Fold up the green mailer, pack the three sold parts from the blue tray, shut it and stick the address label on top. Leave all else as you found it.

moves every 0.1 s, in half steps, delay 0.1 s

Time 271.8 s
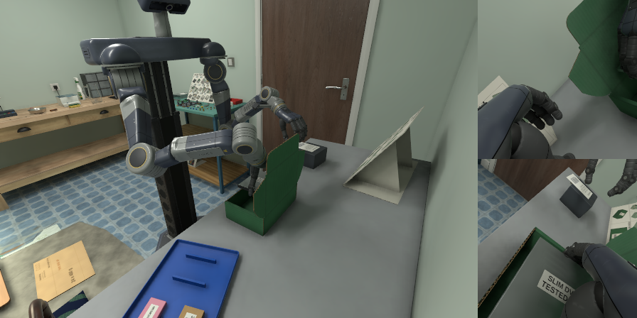C526 R512606414500600500561500579096t516477617i521614619m504613621r488613618l472608600e425571398 L547587465518594470453534581047t515484624i521422625m504422626r488422621l473420609e478596535

hold
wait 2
R496498501t496516505i499481506m500490502r501489504
hold
hold
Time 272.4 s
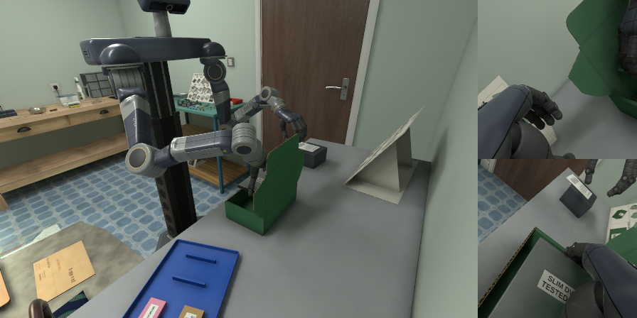C526 R512606414500600500561500579096t516476617i521614619m504613621r488613619l472608600e425572398 L547587465518594470453534581047t515484624i521422625m504422626r488422621l473420609e478596535

Rm500491502r501488504
hold
R498502501
R498522501
R499544498
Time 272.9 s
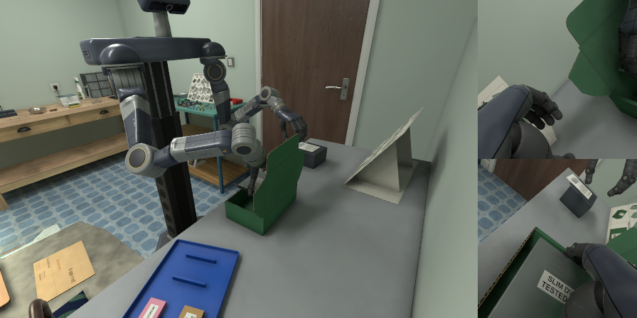C526 R512607414500600500561500579096t516476617i521614619m504613621r488613619l472608600e425572399 L547587465518594470453534581047t515484624i521422625m504422626r488422621l473420609e478596535

R499564498
R502574499t495517505r501487504
R500564500
R497544500
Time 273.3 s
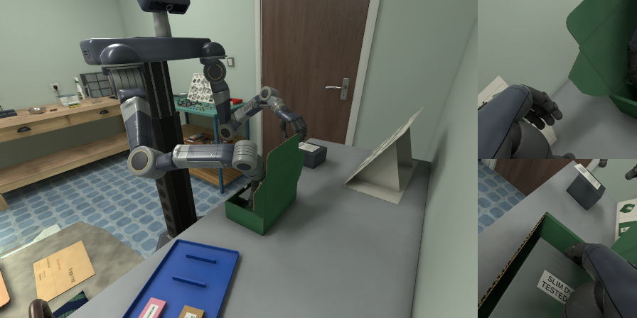C526 R513621413500600501561500579096t516476617i521614619m504613621r488612619l472608600e424576403 L547587465518594470453534581047t515484624i521422625m504422626r488422621l473420609e478596535

R497532500
R498526501
R498514501
hold
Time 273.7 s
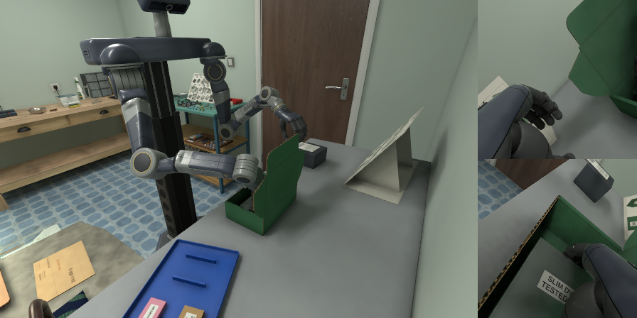C526 R513628413500600501561499579096t516476617i521614619m504613621r488612619l472608600e424577404 L547587465518594470453535581047t515484624i521422625m504422626r488422621l473420609e478596535

hold
R500498500500500500500i500480506m500490502
hold
R498498501
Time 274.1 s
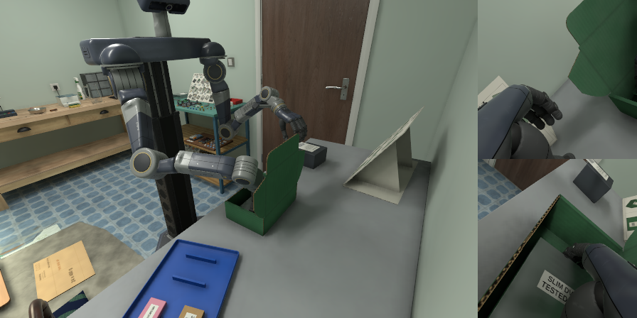C526 R513628413501600502561498579096t516476617i521614619m504613621r488612619l472608600e424577404 L547587465518594470453534581047t515484624i521422625m504422626r488422621l473420609e478596535

hold
Rt496517506i500483505m500492502r501489503
Rt499506503i500493503m500497501r500495502
Rt500500499i500501500m500501500r500501500
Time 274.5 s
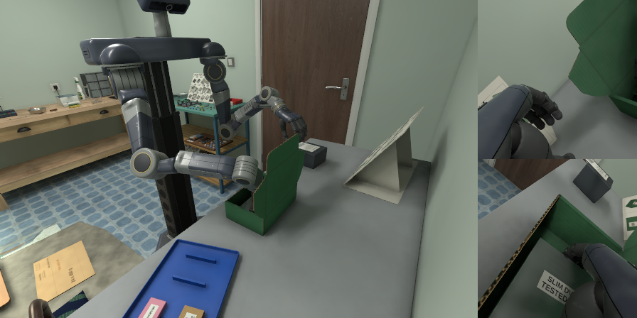C526 R513628413501600501561498579096t516475617i521614619m504613621r488612619l472608600e424577404 L547587465518594470453534581047t515484624i521422625m504422626r488422621l473420609e478596535

R498500501t497500499i500502498m500502498r500502499l500502498
Rt499498498i500502498m500503497r500503498l500503497
Rt498496497i500504497m500504497r500504497l500504497
Rt500495497i500505497m500507496r500509493l500509493
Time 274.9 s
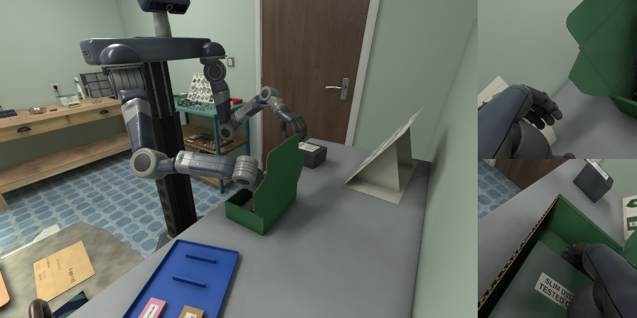C526 R513628413501600501561499579096t515472614i521617617m504616618r488616617l473609599e424577404 L547587465518594470453534581047t515484624i521422625m504422626r488422621l473420609e478596535

Rt500498498i500504497r500506495
R498496501t501500500r500504496
R498478501498500501500t500502500l499504496
R498456501i500501500
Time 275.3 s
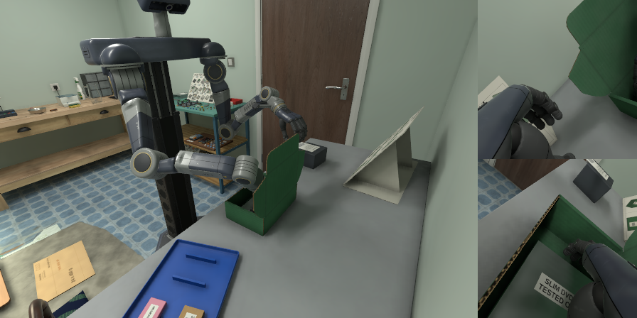C526 R513626413500600501561499580096t515470613i521621614m504622616r487623611l472617593e424577404 L547587465518594470453534581047t515484624i521422625m504422626r488422621l473420609e478596535

R497430502t500501500m500501499
R497410500
R497418500
R498442501
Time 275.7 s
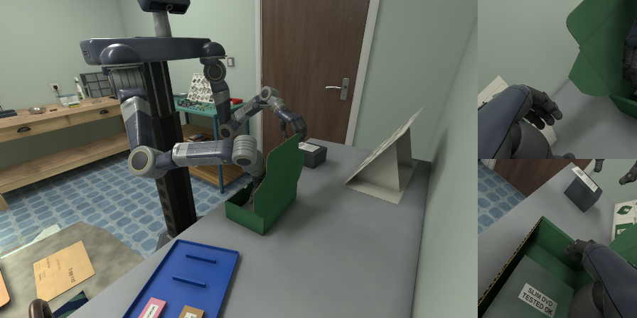C526 R512610413500600500561500579096t515472613i521622614m504623615r487623611l472617592e425573400 L547587465518594470453535581047t515484624i521422625m504422626r488422621l473420609e478596535

R498468501
hold
R498498501
hold
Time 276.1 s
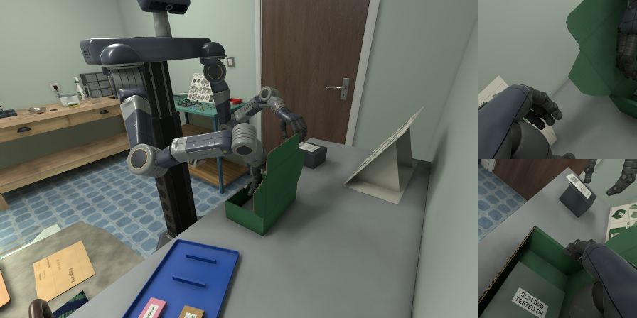C526 R512606413500600500561500579096t515472613i521622614m504623615r487623611l472618592e426572399 L547587465518594470453534581047t515484624i521422625m504422626r488422621l473420609e478596535

Rt500499500i500497502m500498502r500498502l500497503
R484496487500504500500t500506504i500488508m500489508r500490507l500489509
R468492466500510500500t500510506i500488508m500488508r500488508l500488509e469504489
R449488446500516500500t500510506i500487507m500487507r500488507l500489507e452506487
R434486430500520500500t500507504i500487505m500487504r500488504l500490506e444510491
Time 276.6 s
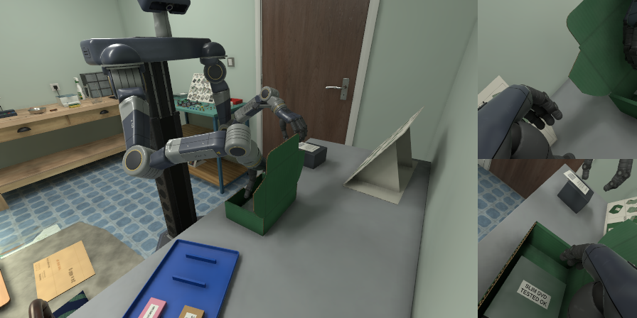C526 R506604406500600500566500575096t515480619i521609623m504610623r488611619l472605602e419573398 L547587465518594470453534581047t515484624i521422625m504422626r488422621l473420609e478596535

R429484423500520500500t500505503i500488503m500488502r500489502e441510493
R429484423500520500500t500506503m500489501r500490501
R432486421498522501500t500511503i500488500m500488500r500487500l501493503
R435488418498522501500t500512503i500489500m500488500r500487500l501490504
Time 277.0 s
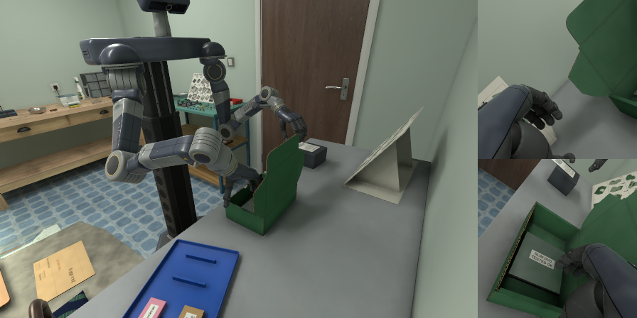C526 R491601388501600500578500563090t515489623i521594626m504594625r488595621l472596606e406576397 L547587465518594470453534581047t515484624i521422625m504422626r488422621l473420609e478596535

R445492418500526500500i500489500m500488500r500488500l501490503
R457496417500532500500t500511500i500496500m500495500r500494500l500493501
R463502415500534503500t500511500i500496500m500496500r500496500l500496500e479490489
R468504411498536501500t500510500e482486486
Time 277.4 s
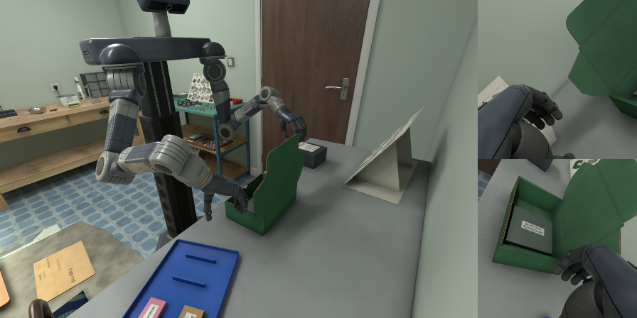C526 R481600369500600500590500543065t515504625i521584626m504584625r488584621l473585609e400575396 L547587465518594470453534581047t515484624i521422625m504422626r488422621l473420609e478596535

R472506410500538500500t500501500e487486487
R472506410500536500500t500509500i500493499m500496499
R472504410498536501500t500503500i500499500m499500500
R471504408497538500500t500503500i500502500m500501500
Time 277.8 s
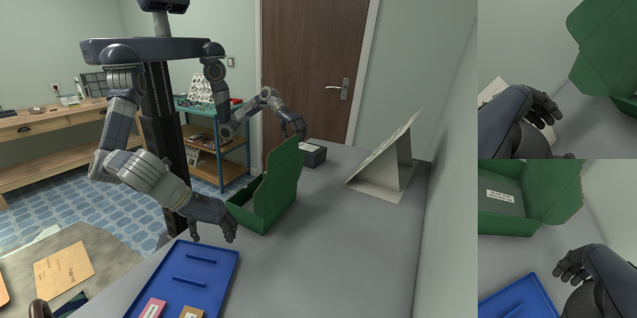C526 R474602348500600501599500516053t515512625i521579625m504581625r488583621l473585609e398572393 L547587465518594470453534581047t515484624i521422625m504422626r488422621l473420609e478596535

R472506410499536498500
R472506410499536498500
R473506411498536501500
R473508414498536501500
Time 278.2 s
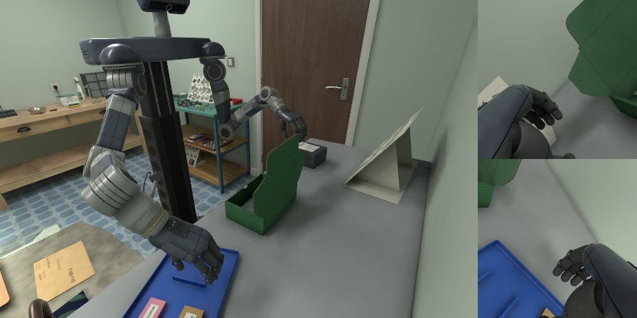C526 R468604328500600501599500488056t515511625i521582625m504582625r488583621l473585609e399567389 L547587465518594470453534581047t515484624i521422625m504422626r488422621l473420609e478596535

R477522429497530500500
R485542448497522500500
R492548473
R498544494498504501500 L500500503
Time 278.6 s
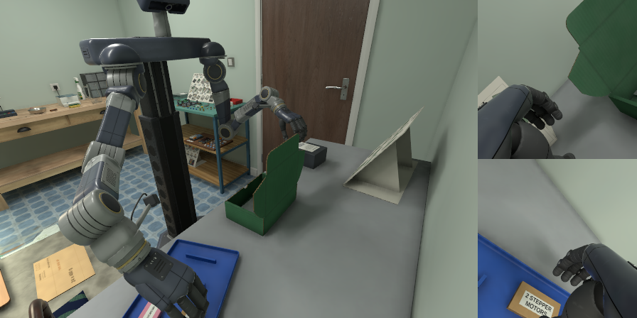C526 R464612315500600501596500471056t515511625i521582625m504582625r488583621l473585609e402564387 L547587465518594470453534581047t515484624i521422625m504422626r488422621l473420609e478596535

R502528503
R501508504
hold
hold
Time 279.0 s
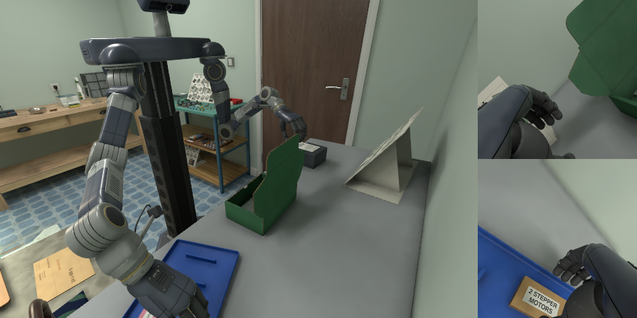C526 R465616315500600500595500470056t515511625i521582625m504582625r488583621l473585609e402565388 L547587465518594470453534581047t515484624i521422625m504422626r488422621l473420609e478596535

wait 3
R501498504
hold
hold
R500514503500498500500
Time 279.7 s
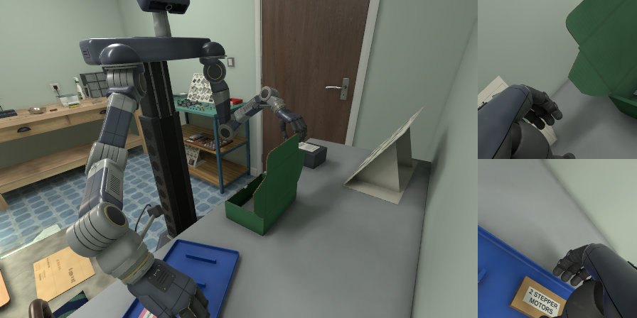C526 R465616315500600500595500470056t515511625i521582625m504582625r488583621l473585609e402565388 L547587465518594470453534581047t515484624i521422625m504422626r488422621l473420609e478596535

R498532504500496500500
R498536504e504500499
R498532504e504500499
R500528503
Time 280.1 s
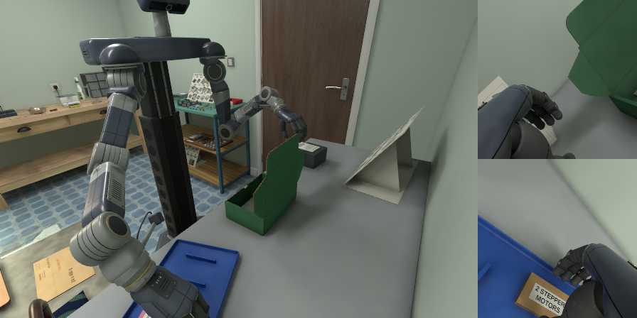C526 R464623316500600500596501472056t515511625i521582625m504582625r488583621l473585609e403565388 L547587465518594470453534581047t515484624i521422625m504422626r488422621l473420609e478596535

R501522504
R500512503
hold
hold
